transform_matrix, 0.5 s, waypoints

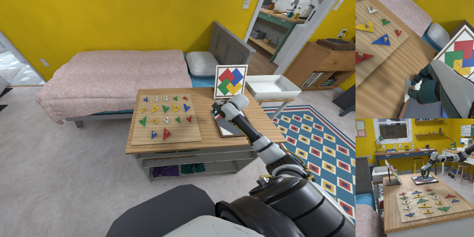R 488 -480 76, 5 1 -100, 97 -25 5, 0, tips 15 37 125, 16 60 126, 7 44 72, -10 40 64, -22 39 57. Base. Camera 100 -36 636, 59 -27 -76, -39 -92 2
matrix: 0.250 0.967 0.055 0.488 0.968 -0.251 0.009 -0.480 0.023 0.051 -0.998 0.076; gripper: 0.000; thumb: 0.015 0.037 0.125; index: 0.016 0.060 0.126; middle: 0.007 0.044 0.072; ring: -0.010 0.040 0.064; little: -0.022 0.039 0.057
base: 0.000 0.000 0.000

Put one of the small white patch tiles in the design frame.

matrix: 0.563 0.826 0.003 0.448 0.826 -0.563 0.002 -0.517 0.003 0.002 -1.000 0.056; thumb: 0.016 0.041 0.124; index: 0.017 0.056 0.125; middle: 0.007 0.044 0.071; little: -0.021 0.039 0.057
base: 0.000 0.000 0.001
